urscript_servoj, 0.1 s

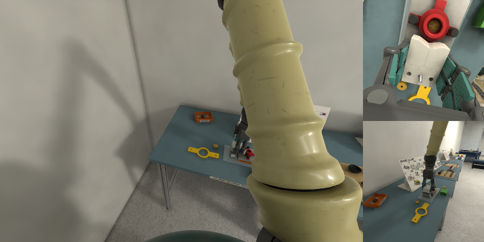R joints 136 7 -39 124 56 -27 44, 497 -537 84, 0 0 -100, -76 65 0, 53. Torso joints 688. Base. Camera 130 -35 698, 71 -30 -63, -39 -92 0
servoj([2.3714, 0.1138, -0.6771, 2.1665, 0.9727, -0.4695, 0.7755])
rq_move(133)
set_torso([0.688])
set_base([0.000, 0.000, 0.0000])

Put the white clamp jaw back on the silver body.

servoj([2.3660, 0.1256, -0.6691, 2.1640, 0.9783, -0.4565, 0.7695])
rq_move(156)
set_base([0.000, 0.000, -0.0004])
